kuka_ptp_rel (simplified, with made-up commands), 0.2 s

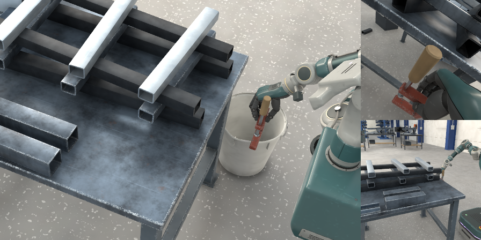R joints 59 116 -101 116 123 -17 -36, 287 -446 571, -2 16 -99, 99 10 0, 18, tips 16 30 124, 22 63 125, 4 62 125, -12 61 122, -26 60 110. Torso joints 407. Camera 158 906 1923, 20 -66 -73, -92 -37 9

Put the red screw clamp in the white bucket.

PTP_REL {A1 -0.50, A2 0.15, A3 0.60, A4 0.19, A5 0.14, A6 -0.04, A7 0.10}
GRIP(2.4)
SET_middle({middle_x 0.1, middle_y -1.1, middle_z -0.8})
SET_little({little_x -1.1, little_y 0.2, little_z -0.5})
SET_torso({t1 -17.7})
